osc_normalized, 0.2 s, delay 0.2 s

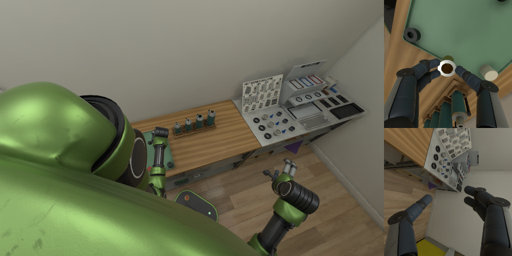R 459 -254 383, 89 -9 -45, 45 -4 89, 62, tips 0 -40 146, 12 39 147, -12 39 147. L 334 436 143, -1 -3 -100, 29 96 -3, 27, tips 0 22 145, 12 -23 147, -12 -21 146. Base. Head 31 58. Camera 91 36 1008, 46 27 -84, 51 -86 0

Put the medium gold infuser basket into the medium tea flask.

[0.002, 0.001, -0.001, 0.000, 0.000, 0.000, 0.01, 0.000, 0.000, 0.000, 0.000, 0.000, 0.000, 0.000, 0.000, 0.000, 0.302, -0.113, 0.122, 0.000, 0.000, 0.000, 0.81, 0.000, 0.000, 0.000, 0.000, 0.000, 0.000, 0.000, 0.000, 0.000, 0.000, 0.000, 0.000, 0.000, 0.000]
